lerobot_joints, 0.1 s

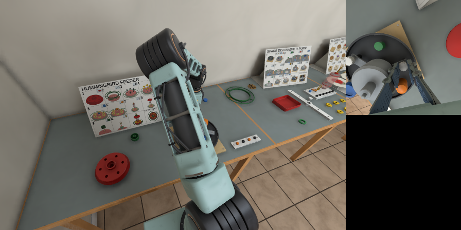R joints -11 49 -44 93 41 55 51, 536 -171 118, 0 2 -100, 99 -15 -1, 23. Torso joints 439. Base. Camera -3 110 727, 67 -22 -71, -31 -95 0
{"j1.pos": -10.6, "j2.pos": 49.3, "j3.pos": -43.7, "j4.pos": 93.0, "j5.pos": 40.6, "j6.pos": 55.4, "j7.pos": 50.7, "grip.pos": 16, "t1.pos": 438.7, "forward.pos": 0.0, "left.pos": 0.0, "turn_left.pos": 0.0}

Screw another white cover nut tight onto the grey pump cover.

{"j1.pos": -13.5, "j2.pos": 52.1, "j3.pos": -48.9, "j4.pos": 92.4, "j5.pos": 44.8, "j6.pos": 57.8, "j7.pos": 74.8, "grip.pos": 0, "t1.pos": 438.7, "forward.pos": 0.0, "left.pos": -0.1, "turn_left.pos": 0.0}
